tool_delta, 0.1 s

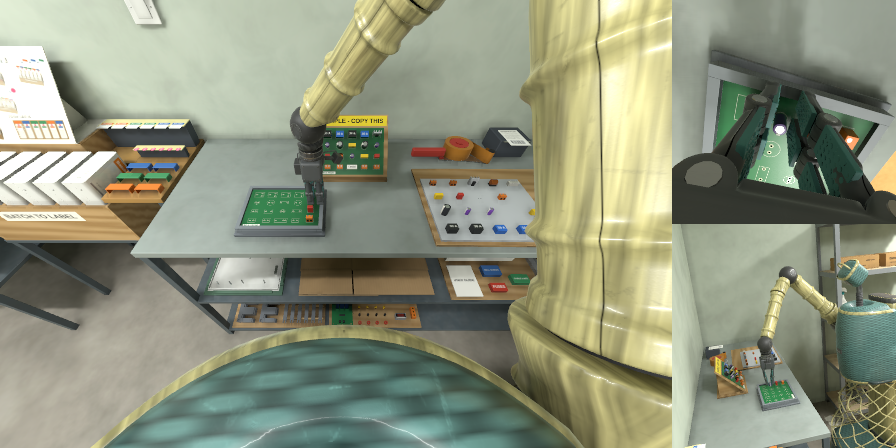R -64 501 545, 1 100 0, 0 0 -100, 19. Base. Camera 554, 0 76 65, 100 0 0

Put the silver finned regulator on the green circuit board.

R499500491500500500500 B500500500
